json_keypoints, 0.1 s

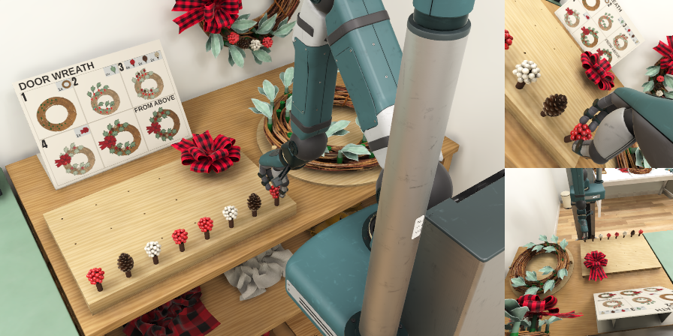R 465 -18 58, 1 -11 -99, 100 7 0, 26, tips 16 25 124, 25 66 125, 5 66 125. Base. Camera -347 540 940, 66 -40 -64, -54 -84 -3
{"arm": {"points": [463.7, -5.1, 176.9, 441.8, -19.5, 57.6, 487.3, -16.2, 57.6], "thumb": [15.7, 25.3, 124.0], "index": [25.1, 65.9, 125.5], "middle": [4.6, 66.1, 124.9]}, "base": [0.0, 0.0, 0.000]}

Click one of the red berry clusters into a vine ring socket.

{"arm": {"points": [463.6, -5.8, 181.1, 449.4, -19.5, 61.8, 479.9, -17.1, 61.8], "thumb": [19.4, 61.8, 108.5], "index": [21.6, 46.7, 119.0], "middle": [4.9, 47.9, 116.9]}}
